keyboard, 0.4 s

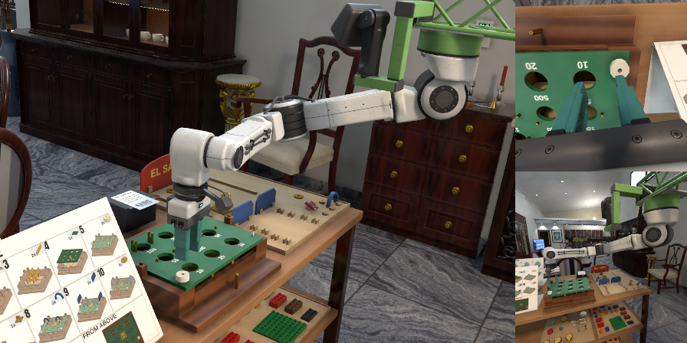R -102 576 1057, 0 100 0, -39 0 -92, 37. Base. Camera 720, 3 35 94, 100 -8 0

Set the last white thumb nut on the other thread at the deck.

> d17 r11 w90 e2
